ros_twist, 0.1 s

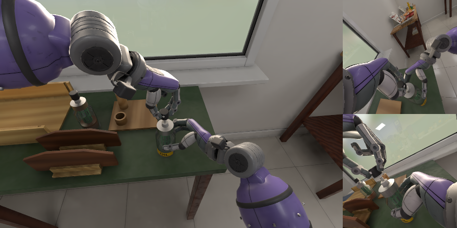R 467 -38 72, 16 88 -45, 98 -17 1, 53, tips 15 12 124, 21 79 125, 4 80 125, -12 77 122. L 466 -33 183, 0 0 -100, -46 89 0, 15, tips 15 -31 124, 24 -61 125, 6 -61 125, -10 -42 56. Base. Camera 175 -11 483, 68 -9 -73, -14 -99 0

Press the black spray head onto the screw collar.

right_twist: {linear: {x: 0.000, y: 0.000, z: 0.000}, angular: {x: 0.00, y: 0.00, z: 0.00}}
right_gripper: {position: 0.038}
right_thumb: {thumb_x: 0.000, thumb_y: 0.000, thumb_z: 0.000}
right_index: {index_x: 0.000, index_y: 0.000, index_z: 0.000}
right_middle: {middle_x: 0.000, middle_y: 0.000, middle_z: 0.000}
right_ring: {ring_x: 0.000, ring_y: 0.000, ring_z: 0.000}
left_twist: {linear: {x: -0.003, y: -0.009, z: -0.025}, angular: {x: 0.00, y: 0.00, z: 0.00}}
left_gripper: {position: 0.000}
left_thumb: {thumb_x: 0.002, thumb_y: -0.079, thumb_z: -0.036}
left_index: {index_x: -0.004, index_y: 0.042, index_z: -0.019}
left_middle: {middle_x: 0.002, middle_y: 0.036, middle_z: -0.026}
left_ring: {ring_x: 0.000, ring_y: -0.014, ring_z: -0.007}
cmd_vel: {linear: {x: 0.000, y: 0.000}, angular: {z: 0.00}}
